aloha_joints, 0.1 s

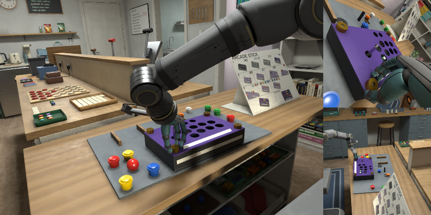R joints -42 29 5 90 -36 82 127, 420 226 80, 0 0 -100, 36 -93 0, 30, tips 13 18 104, 20 60 106, 5 60 105. Torso joints 446. Base. Camera 1 497 358, 82 -47 -31, -51 -86 -6
[-0.727, 0.502, 0.089, 1.564, -0.620, 1.424, 2.214, 0.37, 0.013, 0.018, 0.104, 0.020, 0.060, 0.106, 0.005, 0.060, 0.105, 0.446, 0.000, 0.000, 0.000]

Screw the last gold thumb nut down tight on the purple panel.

[-0.697, 0.333, 0.125, 1.816, -0.774, 1.126, 1.945, 0.37, 0.013, 0.018, 0.104, 0.020, 0.061, 0.106, 0.005, 0.060, 0.105, 0.446, 0.000, 0.000, 0.000]
